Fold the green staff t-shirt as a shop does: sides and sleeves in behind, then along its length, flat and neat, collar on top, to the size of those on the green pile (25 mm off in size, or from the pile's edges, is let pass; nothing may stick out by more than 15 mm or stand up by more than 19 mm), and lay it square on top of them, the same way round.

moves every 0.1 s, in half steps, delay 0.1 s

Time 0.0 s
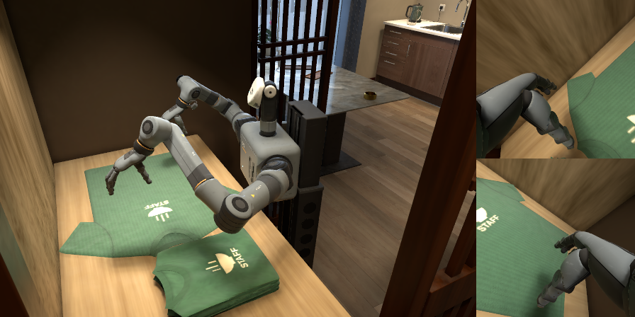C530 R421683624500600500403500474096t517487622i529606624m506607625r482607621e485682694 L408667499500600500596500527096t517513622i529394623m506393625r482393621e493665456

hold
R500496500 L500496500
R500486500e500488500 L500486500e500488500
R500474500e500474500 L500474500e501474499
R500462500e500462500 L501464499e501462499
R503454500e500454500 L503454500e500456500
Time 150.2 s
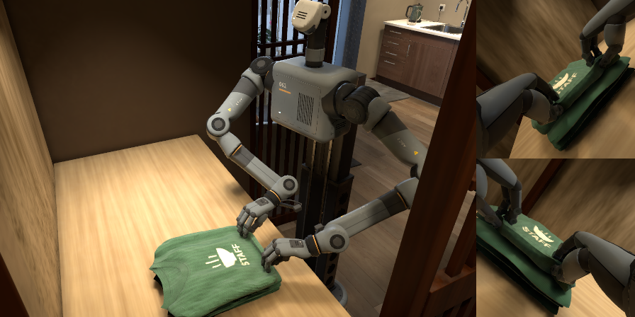C530 R506714489458585468432447450002t515542621i525559625m506561626r487552621e478649568 L522714455447585497585553504001t520457622i525438625m506440625r487447621e642647482

hold
L500498500
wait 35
Rt506526488 Lt500479490i498519493m500509496
R501500501t504516494i499486495m500490496r500502500 Lt499486494i499515495m500507497
Rt502500500i500496498m500496497r499506500 L501498501t499488495i499514495m500506497
Rt502493501i500500499m500499498r499507500 Lt498494498i499510497m500504498r500498500
Rt502492501m500499498 L501498501t497503501i500505499m500501499r500495500
R499500501t501494501 Lt497507501i500502499m500500499r499494500
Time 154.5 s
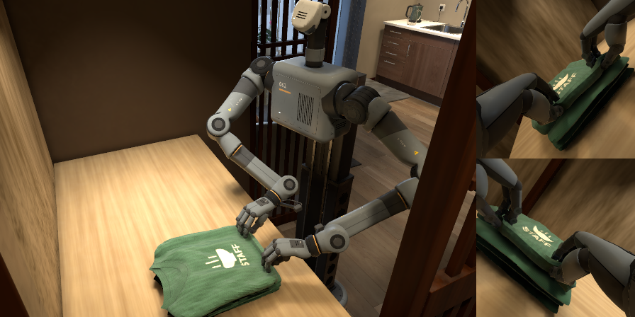C530 R506714489458585468432447449008t517535623i525560625m506560624r486559621e478649568 L522714455448585497585553504004t519460623i525439625m506440625r487445621e642647482

Rt500494501i500502500m500502500r500503500 Lt497509501i500500499m500498500r499493500
Lt498507500i500499499
Rt499499500 Lt498505500m500498500
Rt500501500 Lt500501500i500499500m500499500
R501500501t500499500i500502500m500502500r500502500 L501500501t500501500i500497500m500498500r500498500
Rt500499500 Lt501500500i500498500
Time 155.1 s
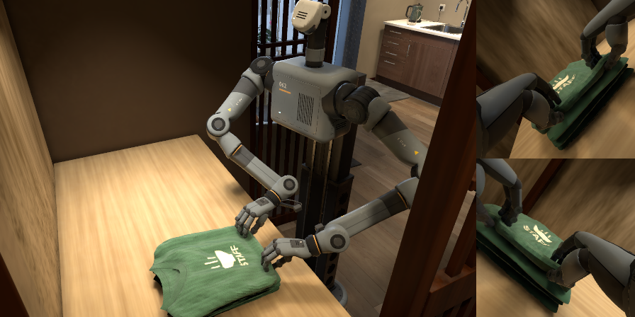C530 R506714490458585469432447449015t517531624i525562625m506562624r486562621e478649568 L522713455447585497585553504016t516470623i525438624m506438625r486438621e642647482

Rm500502500r500502500
hold
Rt500498500i500503500m500503500r500503500 Lt500502500i500498500m500498500r500498500
R501498499
L501498501t500502500i500498500m500498500
R501500501
Rt500497500i500502500m500502500r500502500 Lt500503500i500497500m500497500r500497500
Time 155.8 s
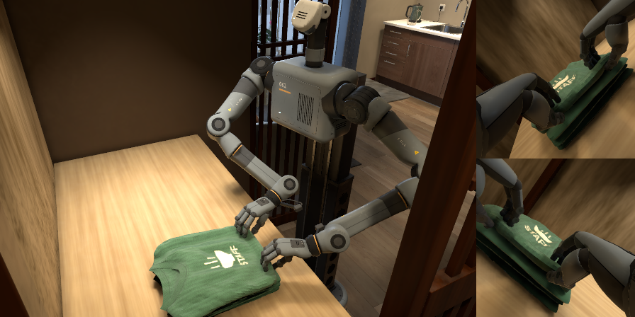C530 R506714490458585469432447449022t517528624i525566625m506566624r486566621e478649568 L522713455447585497585553504021t517472623i525434624m506434625r486434621e642647482

hold
hold
hold
Rt500498500i500503500m500503500r500503500 Lt500502500i500498500m500498500r500498500
R501498501 L501500501t500502500
Ri500502500m500502500
